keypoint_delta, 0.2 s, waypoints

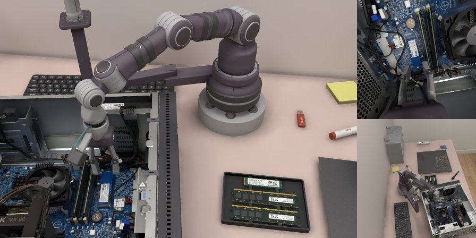R -155 587 501, 0 100 0, -100 0 -3, 27. Camera 649, -1 67 74, 100 1 0

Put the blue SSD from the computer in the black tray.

R499516500500500500500500500
